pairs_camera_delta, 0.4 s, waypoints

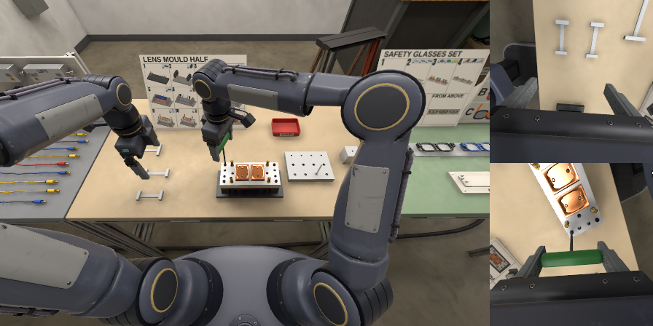R -68 -51 609, 0 57 82, -37 76 -53, 83. L -278 -14 581, 0 57 82, 0 -82 57, 110. Base. Head 0 55. Camera 656, 0 -57 -82

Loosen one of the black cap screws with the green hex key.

R: position x=+0 y=-1 z=+0 rotation rx=+0.0 ry=+32.0 rz=+45.5 grip=-13 | L: position x=+0 y=+0 z=+0
